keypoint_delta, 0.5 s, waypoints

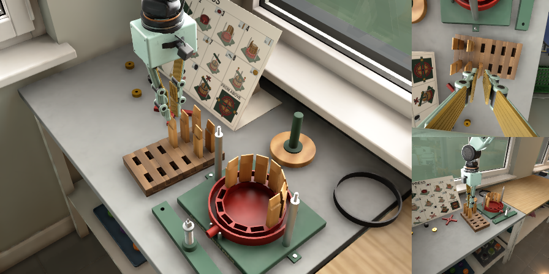R -93 751 853, 0 100 -1, -84 0 -54, 15. Base. Camera 906, -1 71 71, 100 1 0

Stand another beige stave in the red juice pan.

R501554499499501502498501503 B500500500
